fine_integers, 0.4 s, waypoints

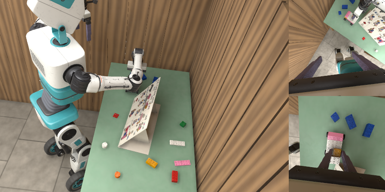R 543 -85 827, 0 0 -100, 73 -68 0, 40. L 272 137 1195, 0 0 -100, 0 -100 0, 128. Base. Camera -368 -1122 2182, 48 48 -74, 79 -61 11
54299,-8480,82665,28795,12511,19,3966,27182,13716,119525,31398,13,7,12800,0,0,0

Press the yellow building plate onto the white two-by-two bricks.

54329,-8573,83981,28774,12489,-12,3964,27233,13717,119510,31398,15,-1,12800,0,-8,-2
